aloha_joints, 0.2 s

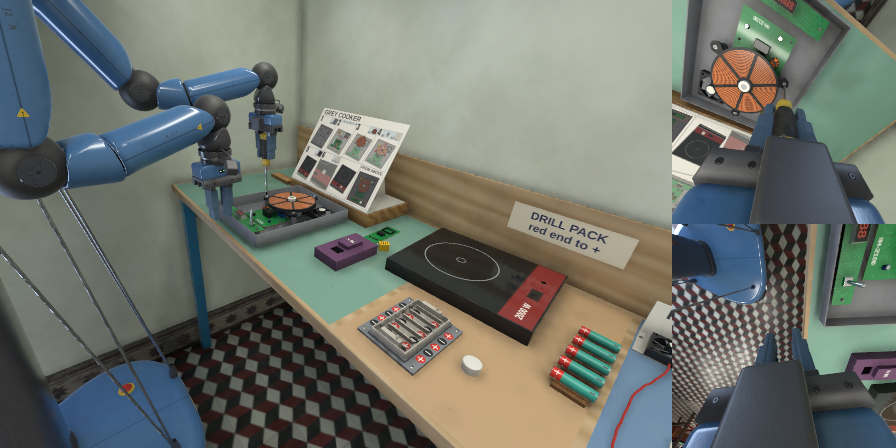R joints -16 -12 117 0 -105 -82, 350 -138 971, 0 0 -100, 99 15 0, 24. L joints -17 30 76 0 -106 -145, 588 63 1042, 0 0 -100, -32 95 0, 30. Torso joints 845. Base. Camera 80 -839 1295, 61 67 -43, 76 -65 7
[-0.293, 0.526, 1.324, 0.000, -1.850, -2.524, 0.32, -0.282, -0.203, 2.043, -0.002, -1.837, -1.436, 0.26, 0.845, 0.000, 0.000, 0.000]

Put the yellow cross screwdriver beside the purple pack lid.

[-0.293, 0.527, 1.326, -0.003, -1.854, -2.527, 0.00, -0.282, -0.203, 2.043, -0.003, -1.836, -1.435, 0.26, 0.845, 0.000, 0.000, 0.000]
